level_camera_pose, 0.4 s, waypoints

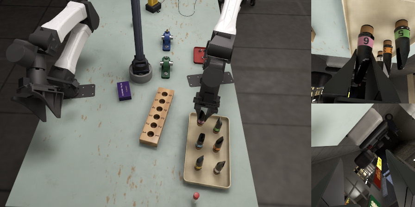R -330 634 412, 12 43 -89, 81 -56 -16, 75. L 165 689 444, -14 81 -57, 97 0 -24, 21. Camera 771, 1 81 59, 100 -1 0
R418659353512543411581444484075 L541672361486581443597500476021

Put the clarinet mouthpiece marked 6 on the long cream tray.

L542674361486581443597500476018
